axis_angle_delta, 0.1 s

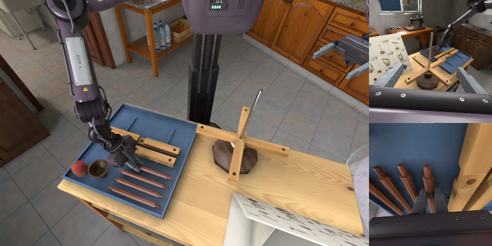R 479 -368 28, 22 45 -87, -89 46 1, 16. L 376 291 361, 30 -92 -26, -95 -31 0, 110. Base. Camera 830 -241 690, -63 9 -77, 13 99 1

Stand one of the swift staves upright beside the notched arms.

right position: 0.1 0.3 2.2; rotation: -0.52 -0.20 0.83 1.2; gripper: 0.0
left position: 0.0 0.0 0.0
base: 0.0 0.0 0.0
